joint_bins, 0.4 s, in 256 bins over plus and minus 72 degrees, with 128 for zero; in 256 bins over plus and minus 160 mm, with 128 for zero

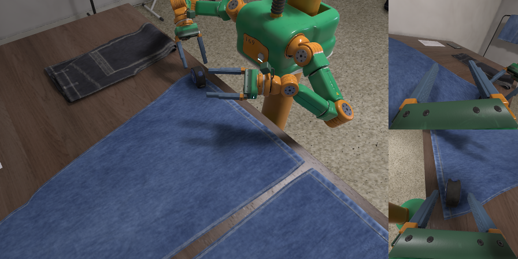R joints 54 66 -27 122 -67 78 -24, 335 -99 824, 19 72 -66, 97 -24 1, 68. L joints 16 62 2 137 -107 35 30, 421 110 915, 74 -67 -4, -61 -71 35, 70. Torso joints 553. Camera 859 661 1520, -36 -54 -76, -82 57 -2

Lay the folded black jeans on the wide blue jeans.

117 154 145 117 149 136 98 216 171 118 105 128 120 164 173 223 128
